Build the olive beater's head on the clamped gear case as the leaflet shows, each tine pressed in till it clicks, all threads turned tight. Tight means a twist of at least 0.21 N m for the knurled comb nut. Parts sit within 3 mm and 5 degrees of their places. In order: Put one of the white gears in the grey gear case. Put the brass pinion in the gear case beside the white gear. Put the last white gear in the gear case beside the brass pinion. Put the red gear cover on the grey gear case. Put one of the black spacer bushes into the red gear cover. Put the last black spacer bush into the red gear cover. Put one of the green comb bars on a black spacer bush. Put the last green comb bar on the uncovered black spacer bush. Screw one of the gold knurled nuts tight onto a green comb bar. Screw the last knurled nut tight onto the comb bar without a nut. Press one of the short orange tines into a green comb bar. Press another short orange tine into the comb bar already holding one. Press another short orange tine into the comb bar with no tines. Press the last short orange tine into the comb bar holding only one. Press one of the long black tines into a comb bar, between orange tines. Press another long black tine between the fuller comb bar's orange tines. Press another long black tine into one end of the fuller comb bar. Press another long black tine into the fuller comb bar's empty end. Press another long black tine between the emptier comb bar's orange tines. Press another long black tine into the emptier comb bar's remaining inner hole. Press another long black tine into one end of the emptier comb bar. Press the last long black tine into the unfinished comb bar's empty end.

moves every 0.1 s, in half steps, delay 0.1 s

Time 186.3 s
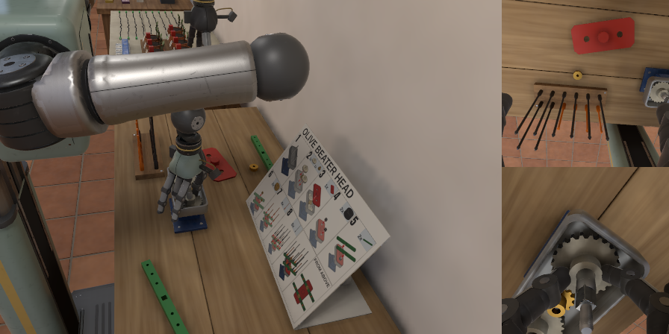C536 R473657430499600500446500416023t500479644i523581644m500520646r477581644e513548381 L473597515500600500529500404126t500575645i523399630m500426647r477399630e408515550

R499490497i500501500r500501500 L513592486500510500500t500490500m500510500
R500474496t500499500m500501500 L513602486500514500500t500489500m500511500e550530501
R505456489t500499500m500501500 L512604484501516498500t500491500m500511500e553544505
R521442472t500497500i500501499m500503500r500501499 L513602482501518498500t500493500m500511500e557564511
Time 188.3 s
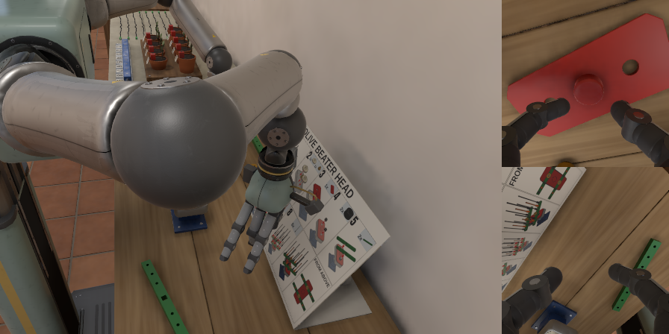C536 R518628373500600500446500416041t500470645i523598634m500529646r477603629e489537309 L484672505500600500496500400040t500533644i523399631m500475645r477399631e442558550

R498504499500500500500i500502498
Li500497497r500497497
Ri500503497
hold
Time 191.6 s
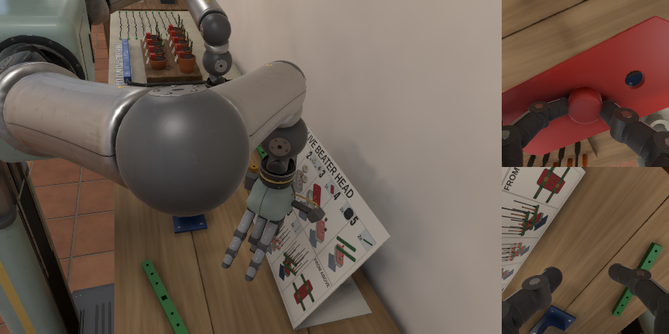C536 R519631373500600500446500416041t500470645i523599633m500529646r477603629e490538309 L486640477501600500482500402023t500521643i523416642m500480645r477416642e452542538

L503444418499510502500e532438431
L501464417500508500500e534460430
L501486426i500502501r500502501
L501506441498502499500
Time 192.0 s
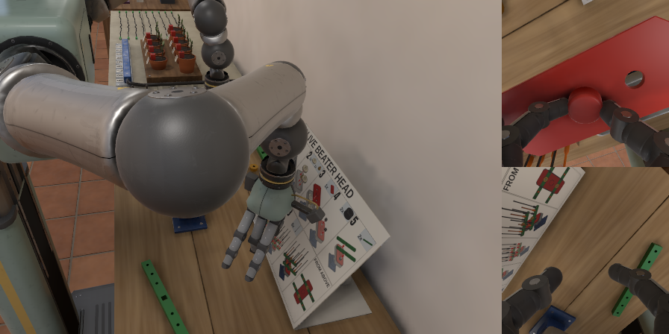C536 R519631372500600500446500416041t500470645i523599633m500529646r477603629e490539309 L487630459500600500475500403023t500521643i523417643m500480645r477417643e459530524

L499520464498502499500
L497524483
L498516495
hold
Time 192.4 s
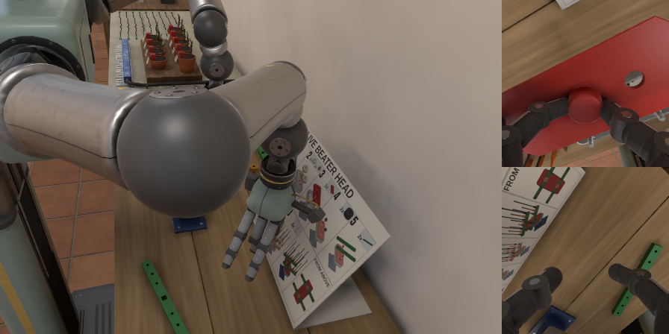C536 R519631373500600500446500416041t500470645i523599633m500529646r477603629e490538309 L487634452500600500474500404023t500521643i523418644m500480645r477418644e465532516

hold
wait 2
L497498503
hold
L497498503
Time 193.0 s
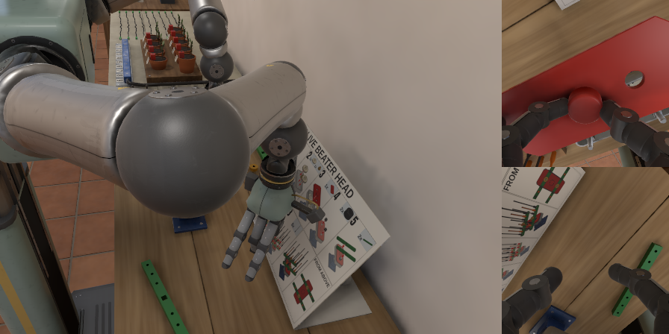C536 R519631372500600500446500416041t500470645i523599633m500529646r477603629e490538309 L487635452500600500474500404023t500521643i523418644m500480645r477418644e465532516

hold
hold
L481498493
L464498483499500502500
L452500476
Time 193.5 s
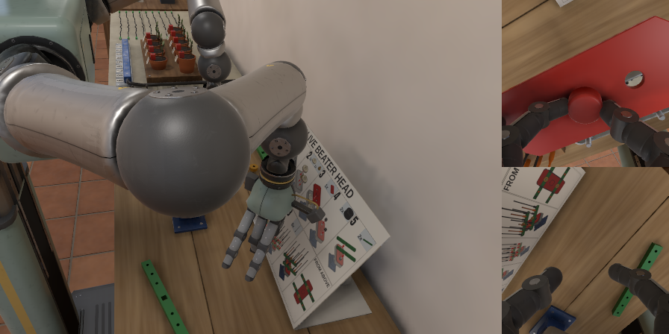C536 R519631372500600500446500416041t500470645i523599633m500529646r477603629e490538309 L485635451500600499474500403023t500521643i523418644m500480645r477418644e465532516

L451500473501500503500
L449502472
L450504475499500502500
L457508478498500504500
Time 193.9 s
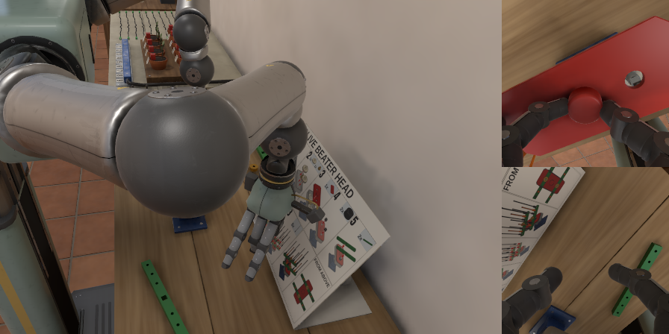C536 R519631372500600500446500416041t500470645i523599633m500529646r477603629e490538309 L474636445498600500474500403023t500521643i523418644m500480645r477418644e467533512

L467512485
L481512493
L492512498e503502493
L497512501e503504497
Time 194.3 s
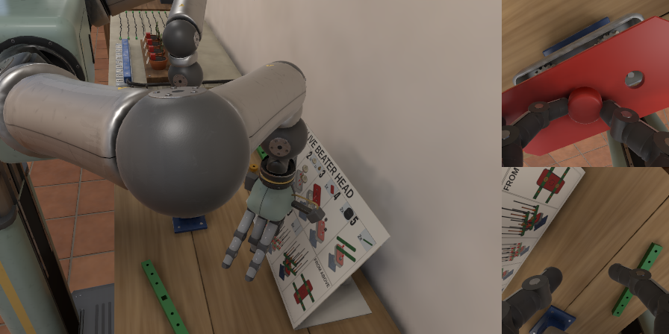C536 R519631372500600500446500416041t500470645i523599633m500529646r477603629e490538309 L469638442497600499474499403023t500521643i523418644m500480645r477418644e470535509

L499514502e504510500
L497526501
L497540501
L497544501
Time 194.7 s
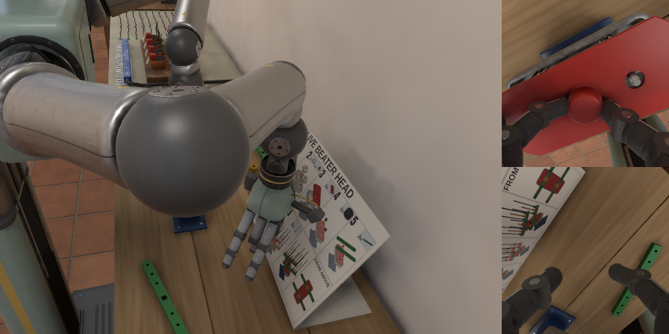C536 R519631372500600500446500416041t500470645i523599633m500529646r477603629e490538309 L469644442497600499474499403023t500521643i523418644m500480645r477418644e471537508

L497542503
L497528501
L497516501
hold
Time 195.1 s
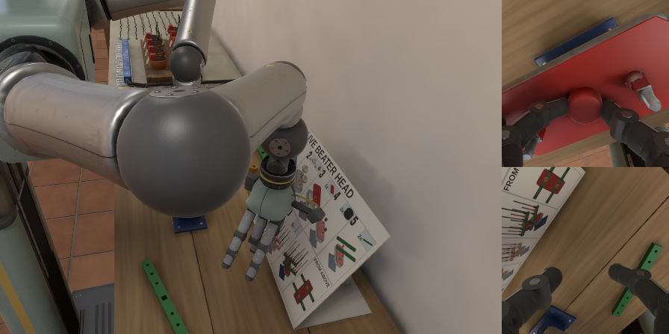C536 R519631372500600500446500416041t500470645i523599633m500529646r477603629e490538309 L469652442497600499474499403023t500521644i523418644m500480645r477418644e473544507

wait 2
L497502503t500482493i500501500m500528488r500501500
Lt500494498m500510497
Lt500501500i500499500m500500501r500499500
L496500500i500499500m500499500r500499500
Lt500501500
Lm500499500
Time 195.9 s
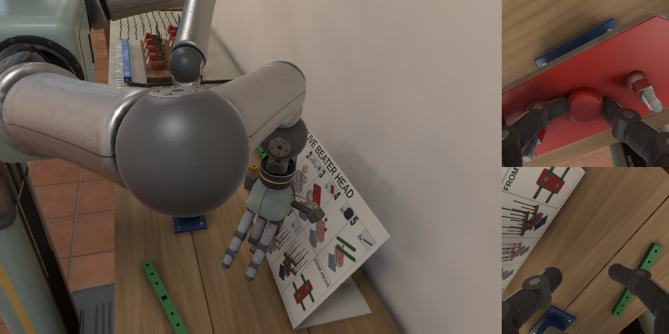C536 R519631372500600500446500416041t500470645i523599633m500529646r477603629e490538309 L469652442497600499474499403027t500523644i523418644m500479645r477418644e473544507

Lt500503500m500497500
Lt500507500i500493496m500493500r500493496
Lt500509501i500489493m500491501r500489493
Lt500510501i500489493m500490502r500489493
Lt500509501i500490493m500491502r500490493
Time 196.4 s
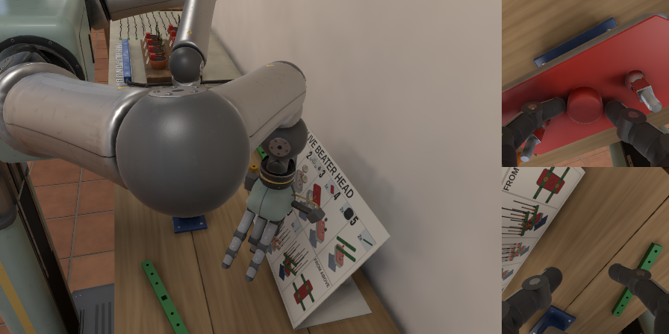C536 R519631372500600500446500416041t500470645i523599633m500529646r477603629e490538309 L469652442497600499474499403037t500528644i523411640m500473645r477411640e473544507

Lt500507501i500490492m500492502r500490492
Lt500502501i500491492m500492502r500491493
L498500504t500498500i500493494r500493494
L498494504m500498501
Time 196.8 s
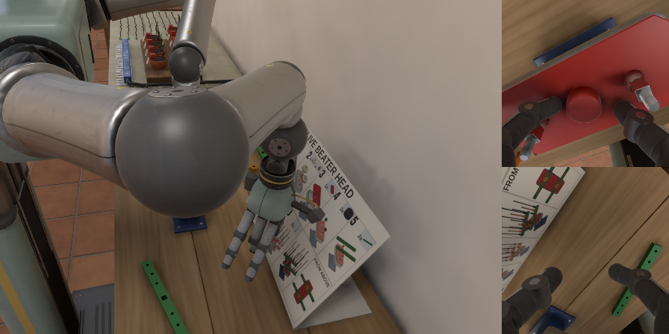C536 R519631372500600500446500416041t500470645i523599633m500529646r477603629e490538309 L469651442497600499474499403047t500535645i523401632m500471646r477400631e473544507

L498476504500494500500t500490498i500502502m500514497r500501501
L501458507501488498500t500483495i500506505m500529491r500504503
L510450520501474498500t500481494m500531489r500506505
L521454536501460498500t500504501i500497498m500490502r500497497
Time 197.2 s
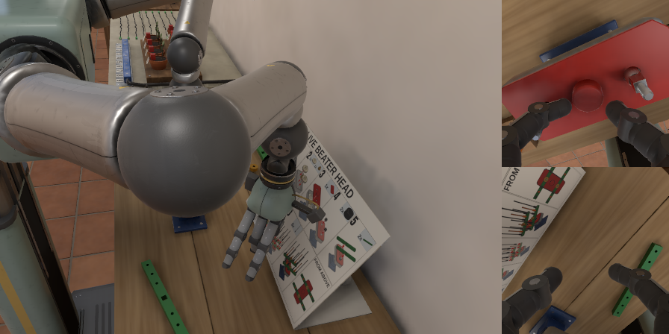C536 R519631372500600500446500416041t500470645i523599633m500529646r477603629e490538309 L469646443498600500480499402021t500524643i523401633m500486642r477402633e472541508

L536468561501442498500m500479506
L546484576503426499500e464492563
L552496579503416499500
L554502573502414496500r500496496
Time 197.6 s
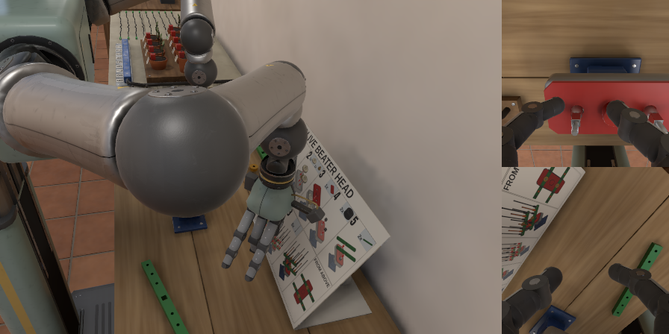C536 R519631373500600500446500416041t500470645i523599633m500529646r477603629e490538309 L479640456499600500528500404040t500529644i523398630m500472646r477401632e465537520

L551506565502414496500
L551510561502412496500r500497498
L551512557502412496500
L550512554502414496500r500496496e492520518
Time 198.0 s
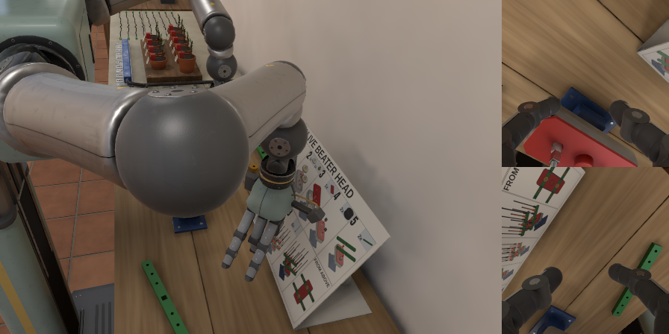C536 R519631372500600500446500416041t500470645i523599633m500529646r477603629e490538308 L492642472501600500586500449043t500531645i523398630m500470646r477399631e459542531

L551512552501412494500r500498498e494518513
L550514549501412494500e493518515
L550516549498412495500e498526508
L551516548498414495500e501514503
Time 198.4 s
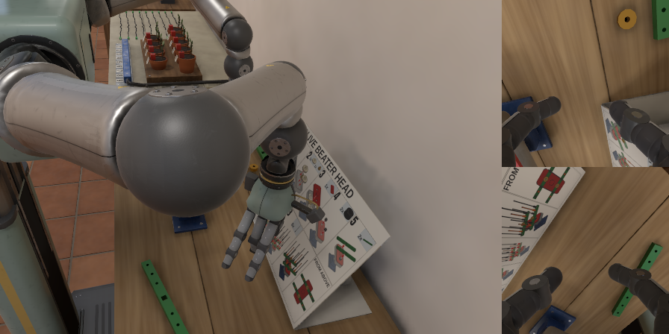C536 R519631372500600500446500416041t500470645i523599633m500529646r477603629e490538309 L502645481503600501600497505043t500531645i523398630m500470646r477397629e457545534

L553518548498412495500e503504497
L555518547498412495500e507512494
L556520546498414495500
L556522546496414494500
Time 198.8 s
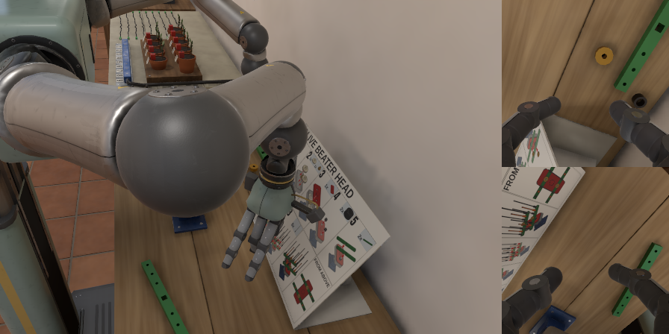C536 R519631372500600500446500416041t500470645i523599633m500529646r477603629e490538308 L517650493505600502570495572043t500531645i523398630m500470646r477397629e459550534

L559524545496412494500
L564528543496412494500
L569532536496416494500
L569538527496420494500
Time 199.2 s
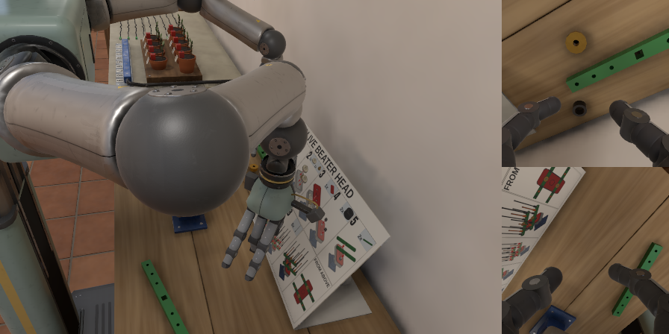C536 R519631373500600500446500416041t500470645i523599633m500529646r477603629e490538308 L529655501507600502519496598043t500531645i523398630m500470646r477397629e461556531

L562542509496428494500
L552544488496442494500
L540546470496452494500
L528550462498462495500
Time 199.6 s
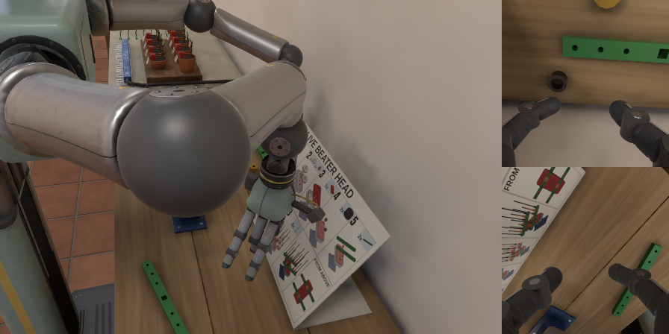C536 R519631373500600500446500416041t500470645i523599633m500529646r477603629e490538308 L543665502509600503468500595043t500531645i523398630m500470646r477397629e468567521

L515546472499478497500
L506534487
L501518498
hold
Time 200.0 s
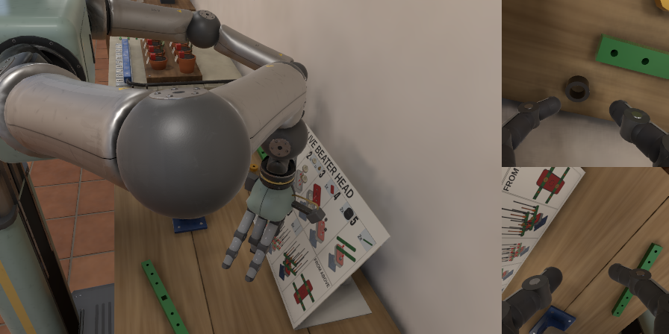C536 R519631372500600500446500416041t500470645i523599633m500529646r477603629e490538308 L546674497509600503455502589043t500531645i523398630m500470646r477397629e472574511

hold
hold
hold
hold
L502514492t500497500m500503500
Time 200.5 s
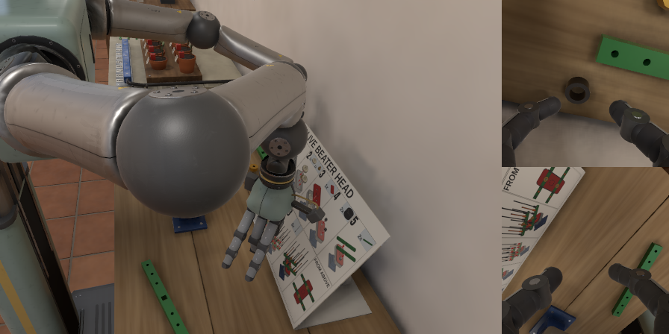C536 R519631372500600500446500416041t500470645i523599633m500529646r477603629e490538308 L546674497510599503456502590043t500531645i523398630m500470646r477397629e472575511

L504528486t500494500m500506500
L503528488501500498500t500490500m500509500
L499520497t500489500m500511500
L495512502t500499500m500502500
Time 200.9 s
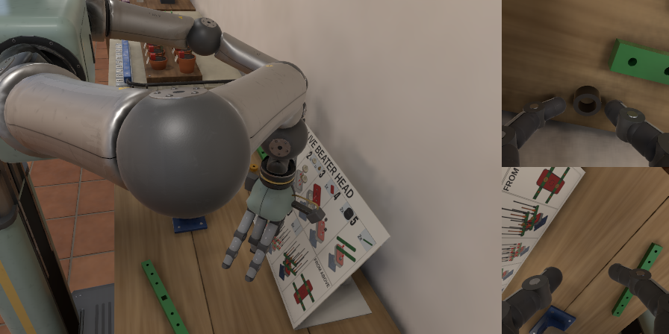C536 R519631372500600500446500416041t500470645i523599633m500529646r477603629e490538308 L548679494510599503456502590031t500525645i523398630m500476646r477397629e473578507

Lt500495499i500502502m500508498r500503503
Lt500500501i500500499m500501500r500500501
Lt500496499i500501501m500507498r500502502
Lt500492498i500504503m500511497r500503503
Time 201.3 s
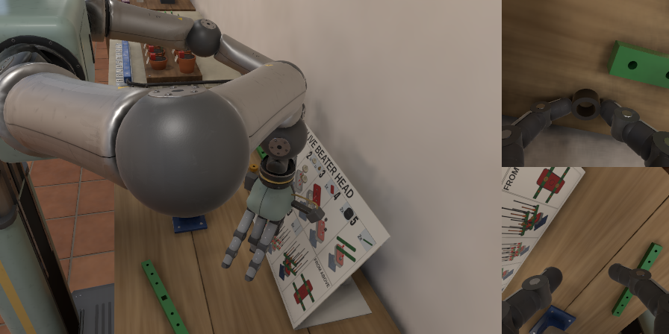C536 R519631373500600500446500416041t500470645i523599633m500529646r477603629e490538308 L547680495510599504456501590024t500522645i523399631m500480646r477398630e473579507

L498498499t500490497i500506505m500515495r500507506
L497482501i500507506r500508506
L496460505t500489497i500506505m500514495r500507506e500472513
L489434519i500506505r500506505e496454533
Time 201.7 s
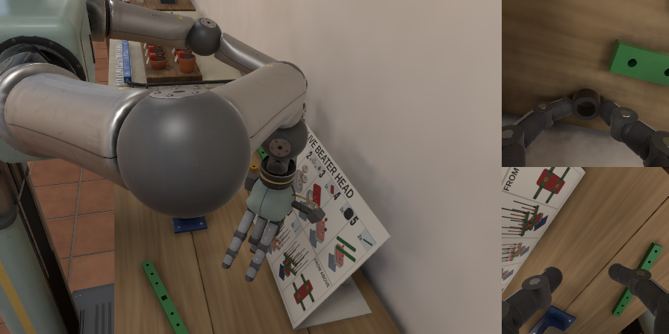C536 R519631372500600500446500416041t500470645i523599633m500529646r477603629e490538308 L547678495510599503456502590020t500521644i523405635m500482646r477405636e473578507

L479420532r500507504
L465420532i500503502r500505503
L451428526i500502501r500502501
L435432507499508502500i500503502e464450563
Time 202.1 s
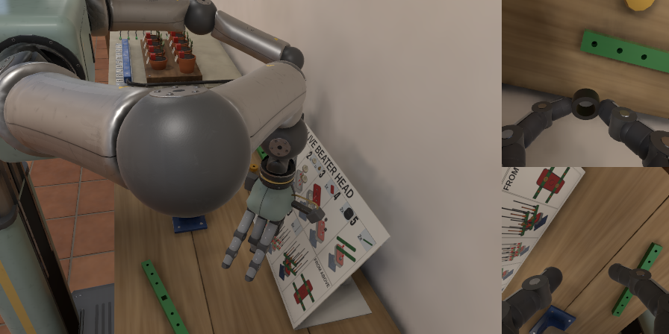C536 R519631373500600500446500416041t500470645i523599633m500529646r477603629e490538308 L542662500511599504456502590020t500520645i523410639m500482646r477415643e469568519

Re503500503 L419434489499522502500e460440559
L409440473498540504500i500503502e460432550
L406448465498556504500e463440538
L404452460500568504500i500501500e463450533
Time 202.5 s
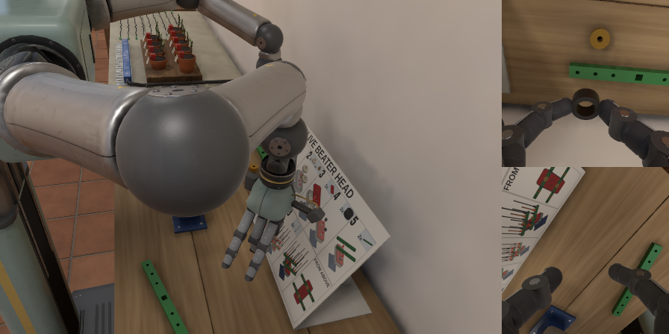C536 R519631372500600500446500416041t500470645i523599633m500529646r477603629e490538308 L525648497510599501477501597020t500520645i523413641m500482646r477416643e460555533

L406456457498574504500e465462528
L407458453498578504500e466466526
L408460451497580503500i500503502e472470518
L408462447497578501500i500505502
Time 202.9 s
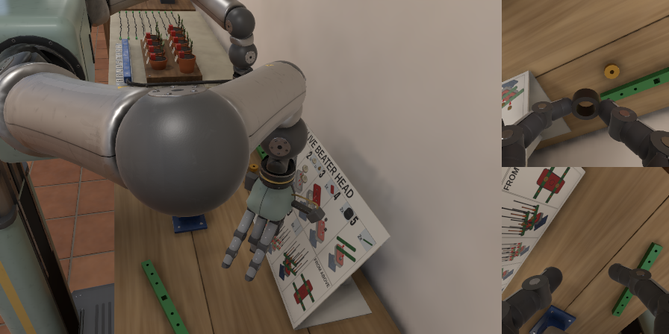C536 R519631373500600500446500416041t500470645i523599633m500529646r477603629e490538309 L504639488508600496532501595020t500520645i523414641m500482646r477416643e451545541

L408464442497574501500
L411468439498562499500
L415472432498550499500i500503501
L422482425497528501500e521480474
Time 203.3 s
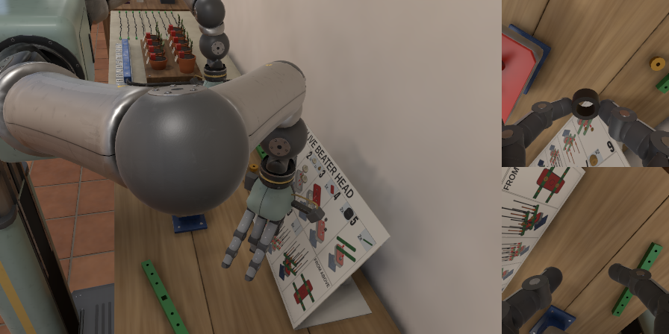C536 R519631373500600500446500416041t500470645i523599633m500529646r477603629e490538309 L485632475506599492574501567020t500520645i523420644m500482646r477416643e446540543

L431492420
L441506422499502502500
L456518433
L474528457
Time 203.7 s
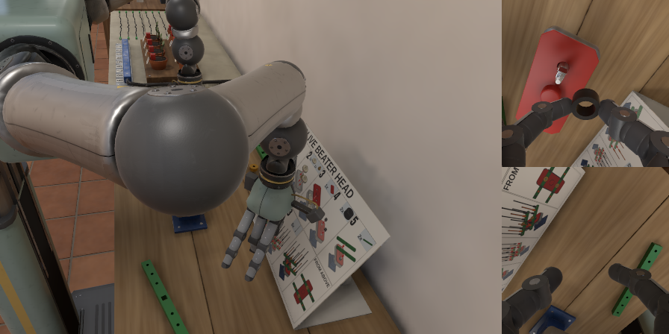C536 R519631372500600500446500416041t500470645i523599633m500529646r477603629e490538309 L471632458505599491580502561020t500520645i523421644m500482646r477416643e454536535

L486530478
L494520495
hold
hold
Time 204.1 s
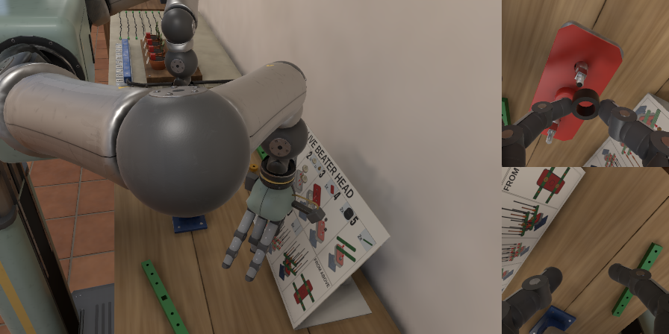C536 R519631373500600500446500416041t500470645i523599633m500529646r477603629e490538309 L468637454504599491579502561020t500520645i523421644m500482646r477416643e460540529

hold
L488504501
L479512502
L484514501
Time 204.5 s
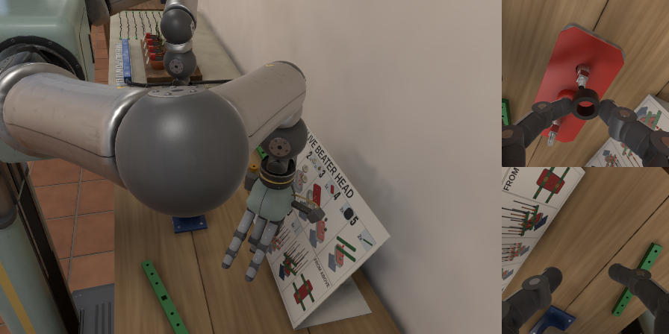C536 R519631372500600500446500416041t500470645i523599633m500529646r477603629e490538309 L467638454504599491579502561020t500520645i523421645m500482646r477416643e460541529

L491512500
L496512500
L497516501
L497526501
